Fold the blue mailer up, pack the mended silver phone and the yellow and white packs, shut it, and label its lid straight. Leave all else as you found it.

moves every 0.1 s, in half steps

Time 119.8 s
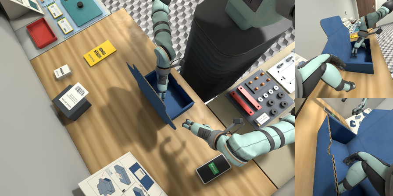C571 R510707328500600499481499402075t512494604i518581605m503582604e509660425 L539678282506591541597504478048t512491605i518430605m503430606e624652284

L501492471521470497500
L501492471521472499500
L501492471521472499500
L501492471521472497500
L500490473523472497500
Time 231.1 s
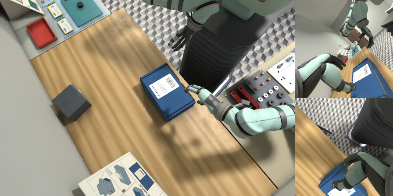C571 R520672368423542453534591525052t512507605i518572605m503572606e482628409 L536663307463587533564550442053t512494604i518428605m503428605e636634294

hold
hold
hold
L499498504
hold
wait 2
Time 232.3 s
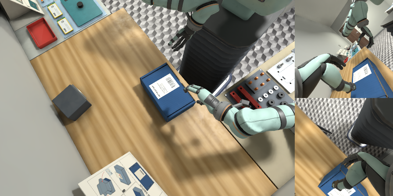C571 R520672368423542452534591525052t512507605i518572605m503572606e482628409 L536663307463587533564550442052t513493604i518428605m503428605e636634294

done
